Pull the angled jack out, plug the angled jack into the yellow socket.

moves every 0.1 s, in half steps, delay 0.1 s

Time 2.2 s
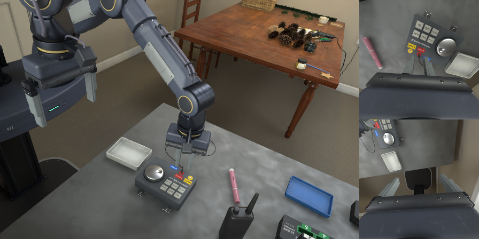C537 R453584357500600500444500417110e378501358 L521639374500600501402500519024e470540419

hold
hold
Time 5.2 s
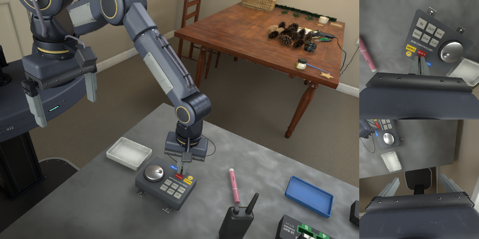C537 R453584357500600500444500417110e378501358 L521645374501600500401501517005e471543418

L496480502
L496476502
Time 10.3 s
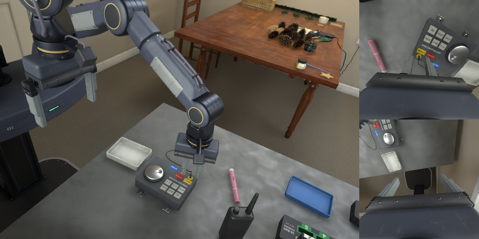C537 R453584357500600500444500417110e378501358 L526638371500600500402500517030e472546417

L476418518e484438526
L468420524
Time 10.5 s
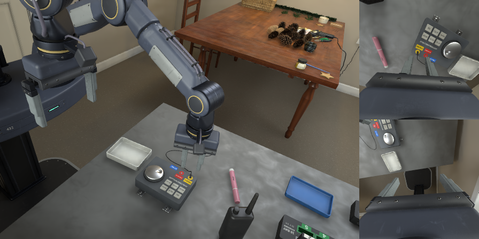C537 R453584357500600500444500417110e378501358 L525632373500600500402500517047e470540419

L468430526
L472446524
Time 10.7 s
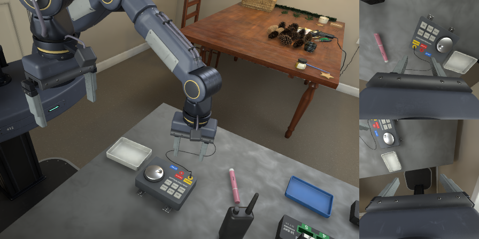C537 R453584357500600500444500417110e378501358 L521623376500600499402501518060e468533423

L482472514
L492490506
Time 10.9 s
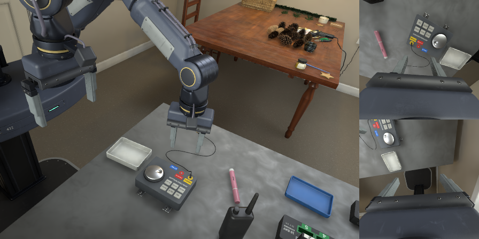C537 R453584357500600500444500417110e378501358 L519620377500600499402501518060e466529425

hold
hold
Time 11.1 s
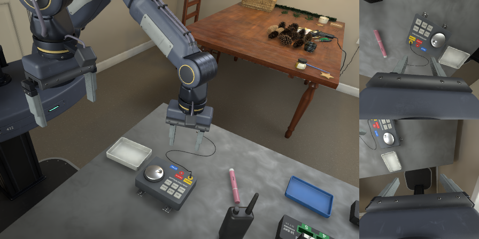C537 R453584357500600500444500417110e378501358 L519621377500600500402500518060e466529425

hold
L498498500500498500500
hold
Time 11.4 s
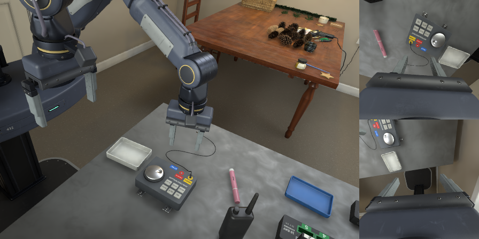C537 R453584357500600500444500417110e378501358 L519621377500600500401500517060e466529425

hold
hold
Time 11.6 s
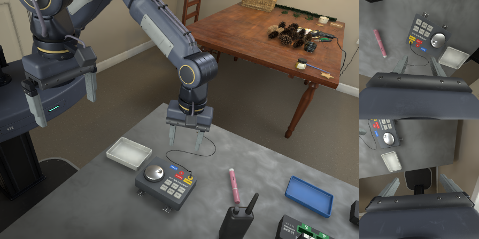C537 R453584357500600500444500417110e378501358 L519621377500600500401500517060e466529425

hold
hold
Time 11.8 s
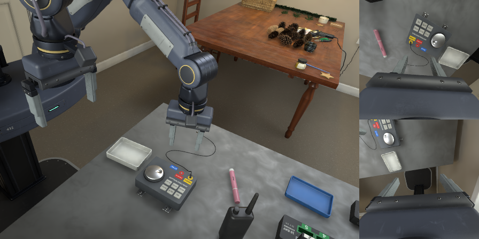C537 R453584357500600500444500417110e378501358 L519621377500600500401500517060e466529425

hold
hold
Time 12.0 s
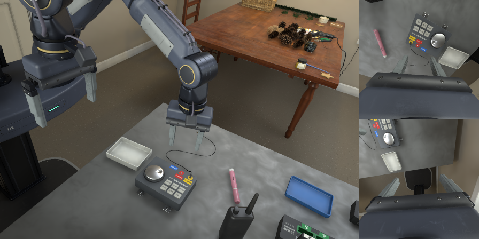C537 R453584357500600500444500417110e378501358 L519621377500600500401500517060e466529425

hold
hold
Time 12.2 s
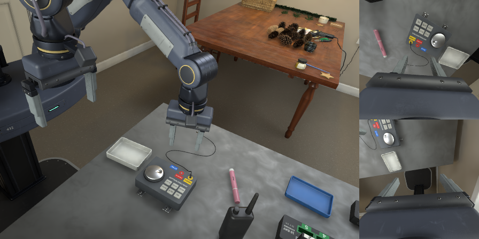C537 R453584357500600500444500417110e378501358 L519621377500600500401500517060e466529425

done
